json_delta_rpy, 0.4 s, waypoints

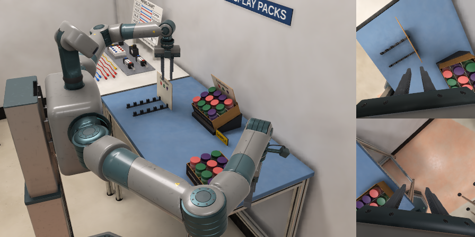R 538 -402 176, 0 0 -100, -63 -77 0, 66. L 536 484 217, -2 1 -100, 97 -24 -2, 30. Base. Camera 24 -1156 1025, 28 80 -53, 94 -33 0

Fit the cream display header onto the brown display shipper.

{"right": {"position": {"x": 0.1, "y": 0.1, "z": 0.0}}, "left": {"position": {"x": 10.6, "y": 99.0, "z": -9.8}, "rotation": {"roll": -0.2, "pitch": -1.3, "yaw": 21.0}}, "base": {"forward": 0.1, "left": 0.0, "turn_left": 0.0}}
